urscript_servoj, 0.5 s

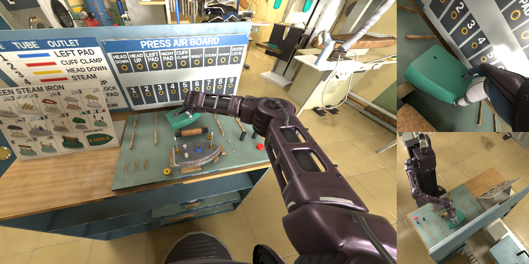R joints 87 18 -99 73 -131 55 -124, 660 -17 81, 15 -10 -98, 96 25 12, 68, tips 9 18 107, 18 70 106, 3 127 88, -11 93 101, -31 101 74. Torso joints 731. Base. Head -6 47. Camera 131 -10 522, 68 -7 -73, -10 -99 0
servoj([1.5251, 0.3101, -1.7329, 1.2749, -2.2794, 0.9634, -2.1716])
rq_move(40)
set_thumb([0.009, 0.018, 0.107])
set_index([0.018, 0.070, 0.106])
set_middle([0.003, 0.127, 0.088])
set_ring([-0.011, 0.093, 0.101])
set_little([-0.031, 0.101, 0.074])
set_torso([0.731])
set_base([0.000, 0.000, 0.0000])
set_head([-0.1051, 0.8213])

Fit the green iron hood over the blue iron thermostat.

servoj([1.6408, 0.3640, -1.6902, 1.4299, -2.2157, 1.1135, -2.1060])
rq_move(88)
set_thumb([0.009, 0.025, 0.106])
set_index([0.017, 0.062, 0.105])
set_middle([0.004, 0.126, 0.088])
set_ring([-0.010, 0.093, 0.101])
set_base([0.000, 0.000, -0.0001])
